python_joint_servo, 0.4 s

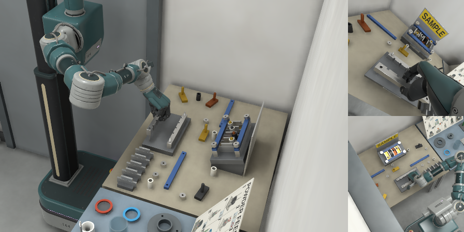R joints 99 44 -114 132 49 -74 96, 440 -72 85, -8 -1 -100, 100 2 -8, 12, tips 15 32 124, 23 60 126, 6 60 125, -10 42 56, -22 42 51. Torso joints 633. Base. Camera 909 -1338 1170, -24 74 -63, 94 34 5
arm.servo_j([1.733, 0.772, -1.988, 2.302, 0.859, -1.287, 1.679])
arm.gripper.move(0.012)
arm.move_thumb(0.015, 0.032, 0.124)
arm.move_index(0.023, 0.060, 0.126)
arm.move_middle(0.006, 0.060, 0.125)
arm.move_ring(-0.010, 0.042, 0.056)
arm.move_little(-0.022, 0.042, 0.051)
torso.move(0.633)
base.move(0.000, 0.000, 0.000)

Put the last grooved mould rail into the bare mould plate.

arm.servo_j([1.720, 0.772, -1.993, 2.299, 0.842, -1.284, 1.684])
arm.gripper.move(0.000)
arm.move_thumb(0.018, 0.060, 0.112)
arm.move_index(0.021, 0.045, 0.120)
arm.move_middle(0.005, 0.045, 0.118)
arm.move_ring(-0.010, 0.043, 0.056)
